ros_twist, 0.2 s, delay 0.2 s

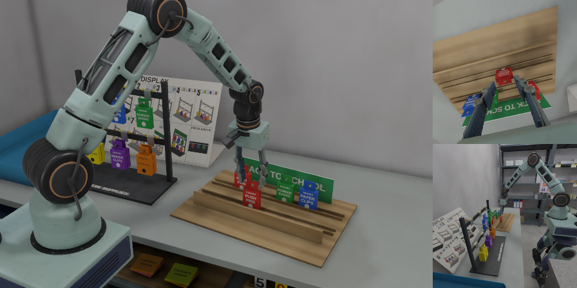R 551 -189 117, 18 -1 -98, 6 100 0, 52. Base. Camera -540 -628 780, 81 41 -43, 45 -89 -1

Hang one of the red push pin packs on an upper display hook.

twist: {linear: {x: 0.001, y: 0.000, z: -0.006}, angular: {x: 0.00, y: 0.00, z: 0.00}}
gripper: {position: 0.052}
cmd_vel: {linear: {x: 0.000, y: 0.000}, angular: {z: 0.00}}
